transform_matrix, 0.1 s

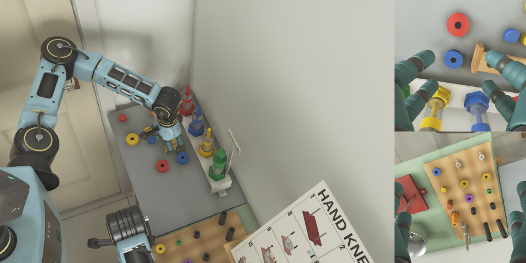R 284 29 282, 0 0 -100, 0 100 0, 112, tips 19 -66 131, 19 66 131, -19 66 131, -19 -66 131. L 382 416 142, 1 1 -100, -47 88 0, 50, tips 19 33 131, 19 -33 131, -19 -33 131, -19 33 131. Base. Camera 359 -248 1308, 9 51 -85, 100 -8 5
right matrix: -1.000 0.001 -0.003 0.284 0.001 1.000 -0.002 0.029 0.003 -0.002 -1.000 0.282; gripper: 0.112; thumb: 0.019 -0.066 0.131; index: 0.019 0.066 0.131; middle: -0.019 0.066 0.131; ring: -0.019 -0.066 0.131
left matrix: -0.883 -0.469 0.009 0.382 -0.469 0.883 0.006 0.416 -0.011 0.001 -1.000 0.142; gripper: 0.050; thumb: 0.019 0.033 0.131; index: 0.019 -0.033 0.131; middle: -0.019 -0.033 0.131; ring: -0.019 0.033 0.131
base: 0.000 0.000 0.000

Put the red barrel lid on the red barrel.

right matrix: -1.000 0.000 -0.002 0.284 0.000 1.000 -0.001 0.029 0.002 -0.001 -1.000 0.282
left matrix: -0.851 -0.525 0.005 0.366 -0.525 0.851 -0.004 0.404 -0.002 -0.006 -1.000 0.087; gripper: 0.051; thumb: 0.019 0.034 0.131
